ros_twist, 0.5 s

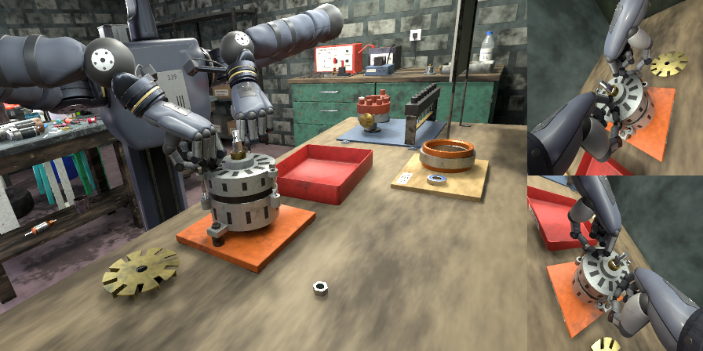R 499 -115 143, 0 0 -100, 65 76 0, 0, tips 16 37 105, 18 57 108, 7 44 67, -10 40 59, -21 40 54. L 463 14 144, 0 -1 -100, -90 44 0, 0, tips 16 -36 106, 25 -55 108, 6 -44 66, -10 -40 59, -21 -41 53. Camera 1002 -345 345, -75 55 -37, 62 78 -9

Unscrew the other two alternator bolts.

right_twist: {linear: {x: 0.002, y: 0.005, z: -0.001}, angular: {x: -0.01, y: 0.00, z: 1.70}}
right_gripper: {position: 0.000}
right_thumb: {thumb_x: 0.000, thumb_y: 0.000, thumb_z: 0.000}
right_index: {index_x: 0.000, index_y: 0.000, index_z: 0.000}
right_middle: {middle_x: 0.000, middle_y: 0.002, middle_z: -0.008}
right_ring: {ring_x: -0.002, ring_y: 0.003, ring_z: -0.004}
right_little: {little_x: -0.001, little_y: 0.002, little_z: -0.003}
left_twist: {linear: {x: -0.004, y: 0.000, z: 0.000}, angular: {x: 0.00, y: 0.01, z: 1.70}}
left_gripper: {position: 0.000}
left_thumb: {thumb_x: 0.003, thumb_y: -0.004, thumb_z: -0.002}
left_index: {index_x: 0.000, index_y: 0.000, index_z: -0.002}
left_middle: {middle_x: 0.000, middle_y: -0.002, middle_z: -0.004}
left_ring: {ring_x: 0.000, ring_y: -0.001, ring_z: -0.002}
left_little: {little_x: 0.000, little_y: -0.001, little_z: -0.002}
